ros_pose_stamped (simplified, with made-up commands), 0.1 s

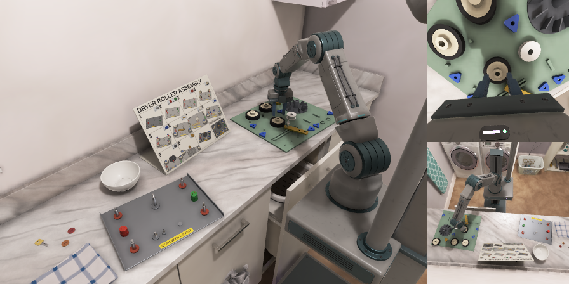R 564 -291 72, -1 0 -100, -64 -76 1, 39. Base. Camera -138 802 821, 60 -55 -59, -70 -72 -4
pose: {position: {x: 0.5637, y: -0.2905, z: 0.0718}, orientation: {x: 0.939, y: -0.343, z: -0.006, w: 0.004}}
gripper: {position: 0.0386}
base: {forward: 0.0000, left: 0.0000, turn_left: 0.000}

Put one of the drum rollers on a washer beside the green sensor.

pose: {position: {x: 0.5643, y: -0.2892, z: 0.0695}, orientation: {x: 0.939, y: -0.343, z: -0.004, w: 0.006}}
